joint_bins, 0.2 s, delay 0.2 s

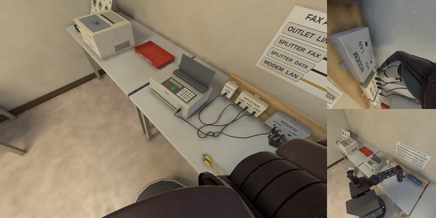R joints 144 86 119 88 -67 -60 5, 205 -613 96, 92 -39 4, 1 -7 -100, 0, tips 12 40 105, 13 57 105, 5 38 53, -8 36 47, -18 35 43. Torso joints 686. Base. Head -19 55. Camera 117 -27 656, 54 -18 -82, -32 -95 0

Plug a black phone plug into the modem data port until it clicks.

130 133 130 121 124 133 130 0 128 126 129 128 130 129 128 128 128 128 128 128 128 128 128 128 128 128 128 128 128
